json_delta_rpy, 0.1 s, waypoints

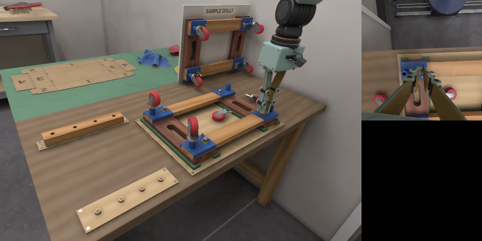R 739 -333 892, 0 0 -100, 18 98 1, 12. Base. Camera 358 417 1297, 64 -55 -54, -62 -78 7

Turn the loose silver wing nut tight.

{"arm": {"position": {"x": 0.0, "y": -0.4, "z": 0.0}, "rotation": {"roll": 0.0, "pitch": 0.1, "yaw": -26.0}}}
